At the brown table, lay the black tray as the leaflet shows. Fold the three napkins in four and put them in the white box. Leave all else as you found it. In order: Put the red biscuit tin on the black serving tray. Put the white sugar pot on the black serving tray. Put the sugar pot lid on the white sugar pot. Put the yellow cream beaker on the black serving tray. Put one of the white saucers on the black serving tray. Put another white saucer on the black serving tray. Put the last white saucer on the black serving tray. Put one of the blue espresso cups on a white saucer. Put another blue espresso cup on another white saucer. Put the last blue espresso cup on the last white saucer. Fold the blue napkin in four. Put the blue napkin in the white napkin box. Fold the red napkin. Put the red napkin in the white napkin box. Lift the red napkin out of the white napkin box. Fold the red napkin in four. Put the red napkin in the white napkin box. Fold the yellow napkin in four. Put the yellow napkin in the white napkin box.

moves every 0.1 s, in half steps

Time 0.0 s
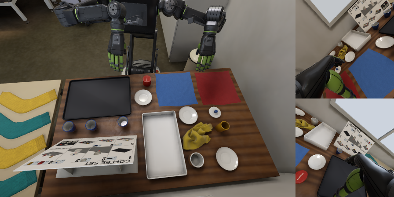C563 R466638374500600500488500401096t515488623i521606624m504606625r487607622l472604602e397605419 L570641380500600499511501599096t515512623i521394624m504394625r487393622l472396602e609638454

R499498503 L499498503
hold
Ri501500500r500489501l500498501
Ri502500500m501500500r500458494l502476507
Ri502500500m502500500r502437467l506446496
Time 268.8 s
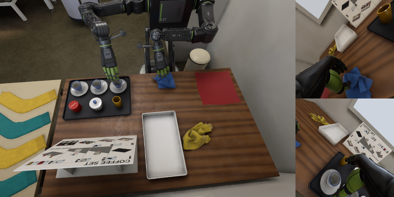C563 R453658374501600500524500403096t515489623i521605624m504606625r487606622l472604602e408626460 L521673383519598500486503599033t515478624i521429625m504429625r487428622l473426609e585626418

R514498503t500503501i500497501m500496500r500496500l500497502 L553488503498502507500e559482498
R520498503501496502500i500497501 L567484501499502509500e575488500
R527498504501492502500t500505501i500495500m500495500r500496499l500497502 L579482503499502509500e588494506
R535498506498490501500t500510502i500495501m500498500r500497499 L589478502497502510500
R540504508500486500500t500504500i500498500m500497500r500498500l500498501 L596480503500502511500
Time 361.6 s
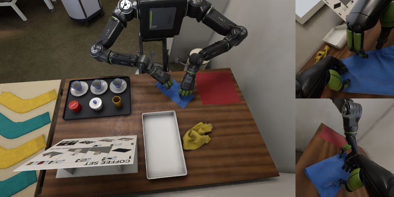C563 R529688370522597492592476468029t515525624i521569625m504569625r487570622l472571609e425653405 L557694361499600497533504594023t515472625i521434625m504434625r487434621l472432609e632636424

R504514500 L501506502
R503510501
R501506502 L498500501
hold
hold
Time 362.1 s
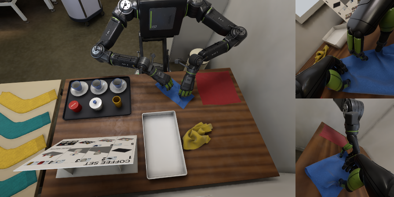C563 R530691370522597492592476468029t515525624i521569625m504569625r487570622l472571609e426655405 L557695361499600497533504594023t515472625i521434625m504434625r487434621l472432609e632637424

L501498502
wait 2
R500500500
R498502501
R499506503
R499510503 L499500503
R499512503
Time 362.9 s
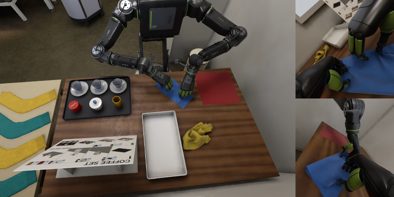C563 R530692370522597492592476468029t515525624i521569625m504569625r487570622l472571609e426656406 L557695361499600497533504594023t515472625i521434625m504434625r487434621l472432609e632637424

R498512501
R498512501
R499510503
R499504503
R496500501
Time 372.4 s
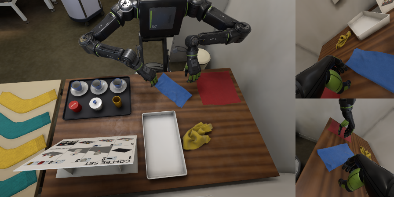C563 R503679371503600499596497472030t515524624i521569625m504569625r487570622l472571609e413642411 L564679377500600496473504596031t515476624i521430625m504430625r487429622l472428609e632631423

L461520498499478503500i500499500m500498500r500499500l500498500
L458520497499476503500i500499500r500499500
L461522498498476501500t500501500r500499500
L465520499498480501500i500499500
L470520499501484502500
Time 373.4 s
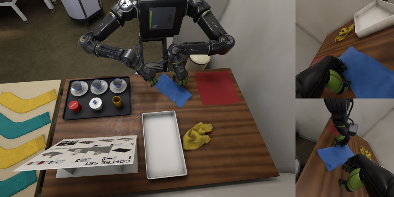C563 R503679371503600499596497472030t515524624i521569625m504569625r487570622l472571609e413642411 L550691376499600495447504585035t515478624i521428626m504428625r487428622l472426609e612640410

L503506503
hold
L501500502
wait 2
L501500502
L501504502
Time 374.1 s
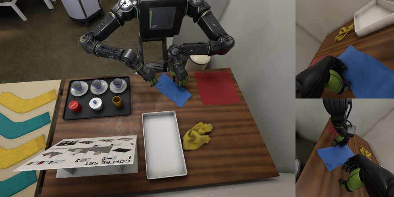C563 R503679371503600499596497472030t515524624i521569625m504569625r487570622l472571609e413642411 L550693376499600495448504585035t515478624i521428626m504428625r487428622l472426609e613641410

L501508502e497500499
L501510502e502498499
L501510502
L501508502
L501506502
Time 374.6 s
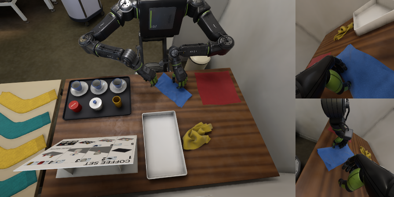C563 R503679371503600499596497472030t515524624i521569625m504569625r487570622l472571609e413642411 L550696376499600495448504585035t515478624i521428626m504428625r487428622l472426609e612642410

hold
Li500501500r500504500l500504500
Lt501493499i500505499m500502499r500506500l500506500
Lt502485497i500508498m500504499
Lt502481496i500510498m501505499
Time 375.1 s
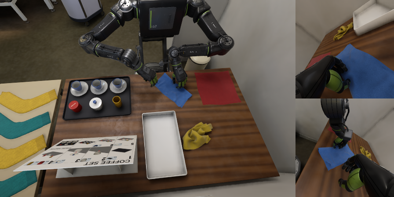C563 R503679371503600499596497472030t515524624i521569625m504569625r487570622l472571609e413642411 L550696376499600495448504585020t516468622i521435624m504431624r487433622l472431609e612642410

Lt501485496i499508498m501505499r500502500l501502500
Li499506499m500505499r500503500l501503500
Lt500498500i500503500m500504500r500504500l500504500
Lt500502501r500504500l500504500
Lt500500501i500501500m500502500r500504500l500503500
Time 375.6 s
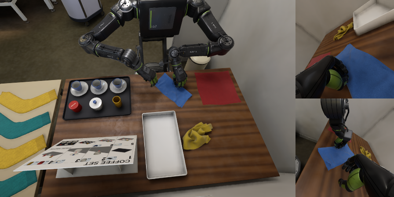C563 R503679371503600499596497472030t515524624i521569625m504569625r487570622l472571609e413642411 L550696376499600495448504585004t516458620i521442623m504437624r487438622l472436609e612642410

Li500501500m500502500r500503500l500503500
Li500502500m500502500
Lt500495499i500504500m500503500r500502500l500502500
Lt500494498i500504499m500503499r500502500l500502500
Lt500494498i500504499m500503500r500502500l500502500
Lt501494498i500505499m500503500r500502500l500503500
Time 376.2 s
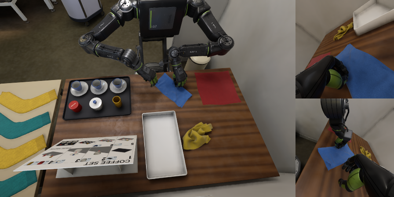C563 R503679371503600499596497472030t515524624i521569625m504569625r487570622l472571609e413642411 L550696376499600495448504585000t516455620i521444623m504441623r487442622l472440609e612642410

Lr500502500
L501500502t500497500r500502500l500502500
Lt499509504i500498501m500500501r500499500l500498500
Lt500504502i499500500m500499501r500502500l500501500
Lt499507503i500498501m500499501r500498500l500498500
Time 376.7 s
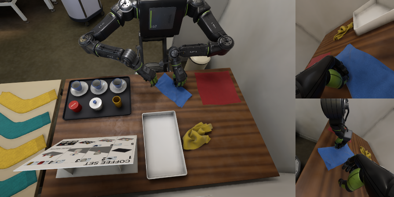C563 R503679371503600499596497472030t515524624i521569625m504569625r487570622l472571609e413642411 L550696376499600495448504585000t515459623i521444624m504443624r487444622l472442609e612642410

Lt500498500i500501500r500503500l500503500
Lt501491497i500504499m500501500
Lt502486494i500508497m500503499
Lt501487494m500504498r500502500l501502500
Li499508497m500503499
Lt502490496
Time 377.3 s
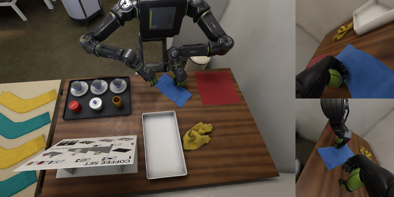C563 R503679371503600499596497472030t515524624i521569625m504569625r487570622l472571609e413642411 L550696376499600495448504585000t515453621i520445624m504446623r487448622l473446609e612642410

hold
Lt500505504i501502501m500501502r500506500l500504500
Lt500504503i501502501m500502502l500505500
Lt500501502i500503500m500503501
Lt500497501i500505500m500504501
Li500506499m500505500l500501500
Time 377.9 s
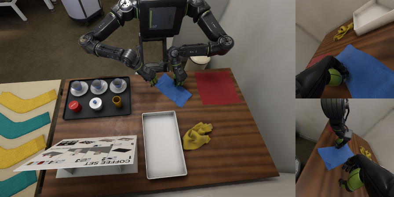C563 R503679371503600499596497472030t515524624i521569625m504569625r487570622l472571609e413642411 L550696375499600495448504585000t515456625i521446626m504449626r487453622l473451609e612642410

Lt500496500i500507499m500505500
Lt501491497i499508497m500504498
L501504504t502483494i498512496m500505498
Lt503475490i498514494m501507496
hold
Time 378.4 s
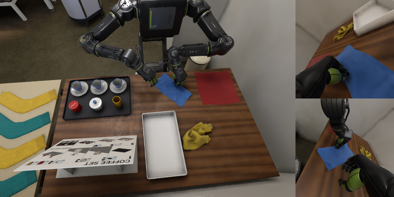C563 R503679371503600499596497472030t515524624i521569625m504569625r487570622l472571609e413642411 L550696376499600495448504585000t514455625i521449626m504452625r487454622l472451609e612642410

hold
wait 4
L501498502
L500494500
L500488500
L500484500t502479491
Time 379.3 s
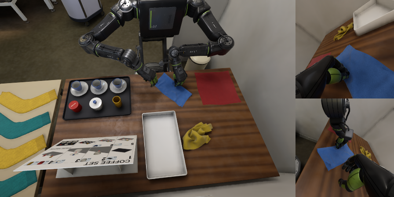C563 R503679371503600499596497472030t515524624i521569625m504569625r487570622l472571609e413642411 L550695375499600495448504585000t515454625i522448626m505453625r487454622l472451609e612641410

L500486500t502486494i498511496m500502498r500497500l500498500
L500490500t501497498i499504498m500498500r500495500l499495500
L500494500499500498500t500511500i499495499m499488502r500491500l499490500
Lt500506500i499499499m499495500r500495500l500495500
Lt500512500i499491500m499488501r501492499l501490500
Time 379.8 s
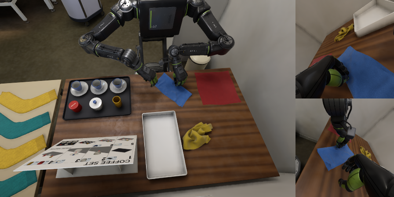C563 R503679371503600499596497472030t515524624i521569625m504569625r487570622l472571609e413642411 L550693375500600495448504585000t515460624i521445625m504444626r487446622l472443609e612640410

L501498502499500498500t500506500i500496500m500496499r500494500l501495500
Lt500509500i500492500m500492500r500491500l500492500
Lt500505500i500496500m500497500
L501498502501498497500t500507500i500493500m500494500r500493500l500493500
Li500496500
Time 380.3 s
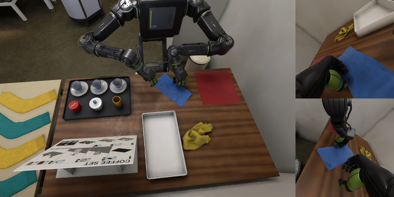C563 R503679371503600499596497472030t515524624i521569625m504569625r487570622l472571609e413642411 L550693375502600495447505585020t515471624i521436626m504436626r487435621l472433609e611640409

L499498503499500498500t500506500i500494500m500494500r500494500l500494500
Ll500496500
Lt500505500i500495500m500495500r500495500l500496500
L501502502499500498500r500497500
L501506502
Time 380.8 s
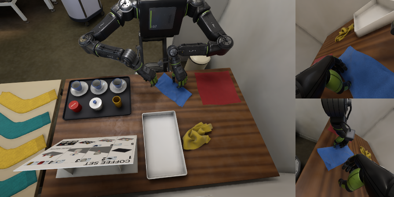C563 R503679371503600499596497472030t515524624i521569625m504569625r487570622l472571609e413642411 L549693375503600495447506585035t515478624i521428626m504428625r487428622l472426609e610640409

L501510502
L501510502
L501510502
L501510502
L501508504
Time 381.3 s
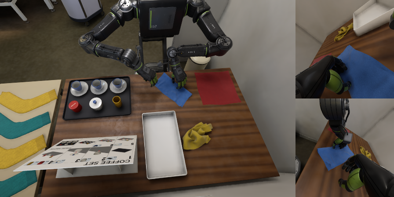C563 R503679371503600499596497472030t515524624i521569625m504569625r487570622l472571609e413642411 L549695375503600494447506585036t514478624i521427626m504428625r487427622l472426609e610642409

L503508503
hold
hold
L503508503502500499500t501501501
L503508503503500501500
L503508503503500501500
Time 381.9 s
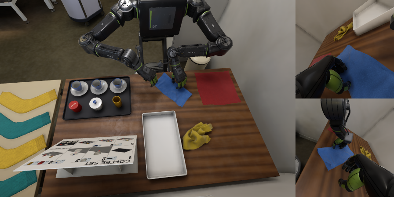C563 R503679371503600499596497472030t515524624i521569625m504569625r487570622l472571609e413642411 L549696375502600496447505585035t514478624i521427626m504428625r487427622l472426609e610642409

L503508503503500501500t502502501
L504508500505500502500
L503508501505500502500
L503508503503500501500
L501508504503500501500t502502500
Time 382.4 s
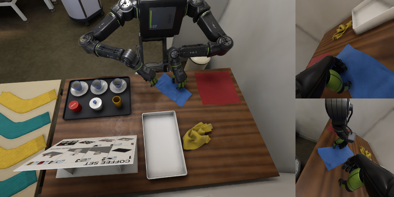C563 R503679371503600499596497472030t515524624i521569625m504569625r487570622l472571609e413642411 L549696375500600499447500585035t515478625i521428626m504428625r487427622l472426609e611642410

hold
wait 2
Lt501500500i500501500m500501500r500501500
hold
Lt500499500r500504500l500504500
Lt500490498i500505499m500502499r500506500l500506500
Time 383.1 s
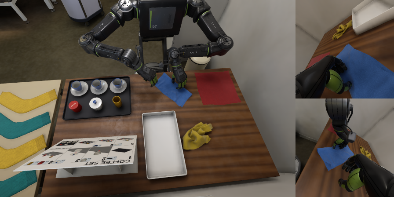C563 R503679371503600499596497472030t515524624i521569625m504569625r487570622l472571609e413642411 L549696375500600500447500585035t515479625i521428625m504429625r487430622l472428609e611642410

Lt501481495i499509498m500504499
L501506504t502476493i499512497m500506498
Lt501486496i500508498m500504499r500502500l500502500
Li500505500m500503500r500503500l500503500
Lt499503502i500501501r500503500l500503500
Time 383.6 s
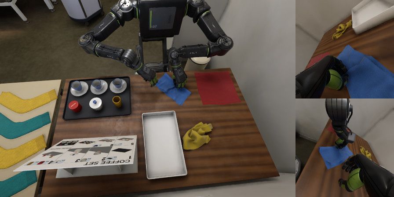C563 R503679371503600499596497472030t515524624i521569625m504569625r487570622l472571609e413642411 L549696375500600500447500585004t517457619i521440623m504435623r487436622l472434609e611642410

Lt499505503i500499501m500501501r500503500l500503500
Lt499506503m500501501r500503500l500503500
Lt499505502i500498501r500502500
Lt499506502i500497501m500499501r500499500l500499500
Lt499509502i501496502m500499501r500496500l501496500
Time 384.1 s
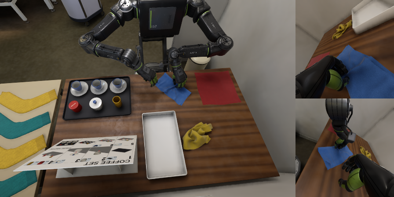C563 R503679371503600499596497472030t515524624i521569625m504569625r487570622l472571609e413642411 L549696375500600500447500585012t515465623i521439624m504436624r487438622l472436609e611642410

Li501495502m500499502
L501504504t500500501i500497501m500498501r500502500l500502500
Lt501488498i500502500m500501500
Lt502480494i500507498m500503499
Lt502483494m500504499r500503500l500502500
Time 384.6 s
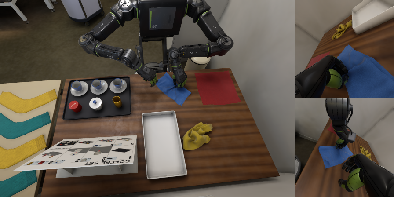C563 R503679371503600499596497472030t515524624i521569625m504569625r487570622l472571609e413642411 L549696375500600500447500585001t516455621i521441624m504438624r487439622l472437609e611642410

Lt501495498i500503499r500503500l500503500
Lt500499500r500502500l500502500
Lt500505502i500500501m500500501r500499500l500499500
Lt499511503i500497501m500499501r500497500l500497500
Lt499512503i500496501r500496500l500496500
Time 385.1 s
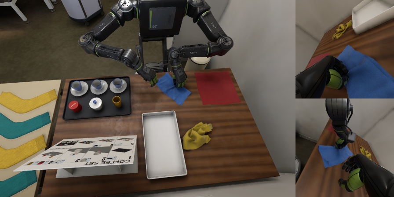C563 R503679371503600499596497472030t515524624i521569625m504569625r487570622l472571609e413642411 L549696375500600500447500585007t516462623i521441624m504439624r487439622l472437609e611642410

Li500496502m500498502
Lt500507502i500496502
Lt500507501
Lt500505501i500496501m500498501
Lt500505501i500496501
Li500495501
Lt500500501i500498500m500499500r500501500l501501500
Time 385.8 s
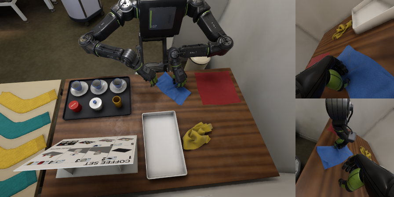C563 R503679371503600499596497472030t515524624i521569625m504569625r487570622l472571609e413642411 L549696375499600500447500585016t515469624i521438625m504438625r487437622l472435609e611642410

hold
Lt500497499i500501500m500501500r500507500l500507500
Lt501489497i500506499m500504499
Lt502482494i500510497m500506498
Lt502483494i500509497
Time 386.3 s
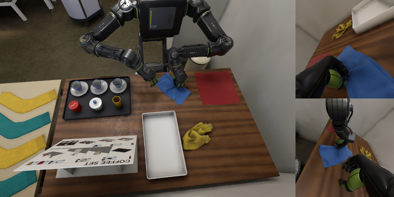C563 R503679371503600499596497472030t515524624i521569625m504569625r487570622l472571609e413642411 L549696375499600500447500585000t516458622i521444624m504442624r487444622l472442609e611642410

Li500506498m500503499r500501500l500501500
Lr500501500
Lt501490496m500503499l500501500
Lt501489496i499507498r500501500l501501500
Lm500504499r500501500
Lr500501500l500501500
Li500508498r500501500l500501500
Lt501488495r500501500l500501500
L501504504m501504499r500501500l500501500
Lt501487495i499508497r500501500l500501500
Ll500501500
Li499509497r500501500
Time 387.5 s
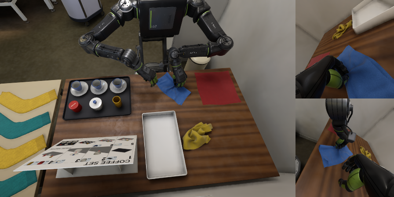C563 R503679371503600499596497472030t515524624i521569625m504569625r487570622l472571609e413642411 L549696375500600500447500585000t516458622i521444624m504444624r487447622l472445609e611642410

Lm500504498l500501500
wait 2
L501502504
hold
L501498504
L501494504
L501492504499502503500t501486495
L501490504496504506500m500504499
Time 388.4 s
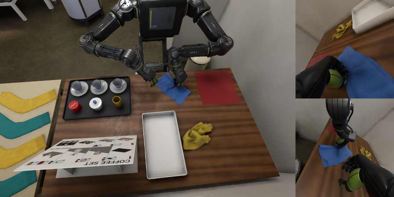C563 R503679371503600499596497472030t515524624i521569625m504569625r487570622l472571609e413642411 L549695375499600500448499585000t516458622i521444625m504444624r487448622l472446609e612642410

L503492503494506511500r500501500e524494512
Re499492498 L503494503491508516500t501486494i500510496m500505498l500501500e533496519
L505494502490508519500r500501500
L506496504488508520500i499511496
L504496505488510520500
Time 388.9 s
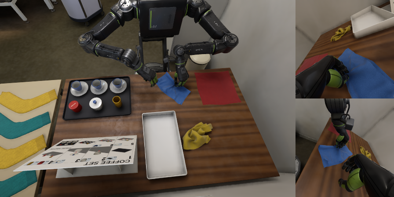C563 R503679371503600499596497472030t515524624i521569625m504569625r487570622l472571609e412641411 L550694375484598492454500589000t516458623i521443625m504445625r487449622l472447609e621642416

L503496503490510519500
L503496503491510521500
L503496503492510518500
L503496503494506513500
L503498501495504510500
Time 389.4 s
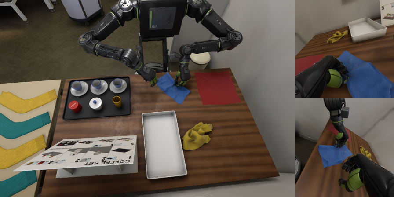C563 R503679371503600499596497472030t515524624i521569625m504569625r487570622l472571609e412641411 L550693375468594487462500592000t516458623i521443625m504445624r487449622l472447609e630644424

hold
hold
hold
R504498499
R509500496500502500500m500501500l500501500
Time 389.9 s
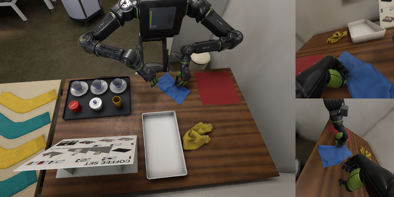C563 R504679371503600499596497472030t515524624i521569625m504569625r487570622l472571609e413641411 L550693375465593486463500593000t516458623i521443625m504445624r487449622l472447609e631644426

R518502491500506500500
R525504488502508499500t500499500i500501500r500501500
R532506483503510501500
R535508480503514501500l500501500
R537508479504514499500
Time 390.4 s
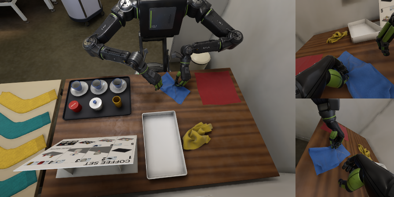C563 R512682366503600502593498462032t515523624i521570625m504570625r487571622l472573609e419642406 L550693375465593486463500593000t516458623i521443625m504445624r487449622l472447609e631644426

R539508478504514499500m500501500r500501500
R539508478503514501500
R537508479503512501500t500499500i500501500l500501500
R537508479502512499500
R536508482502512499500
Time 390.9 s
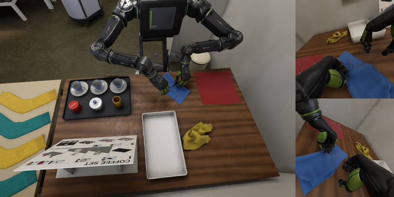C563 R522685360504600505587499451033t515523624i521571625m504571625r487572622l472574609e430644400 L550693375465593486463500593000t516458623i521443625m504445624r487449622l472447609e631644426

R532510488502510499500
R526510494502508499500
R522512502
R520512507
R519512510
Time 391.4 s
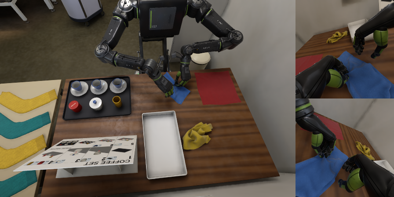C563 R529688359504600506585500447033t515523624i521571625m504571625r487572622l472574609e436646397 L550693375465593486463500593000t516458623i521443625m504445624r487449622l472447609e631644426

R517512510
R517512510
R515512511
R515510511
R513508510
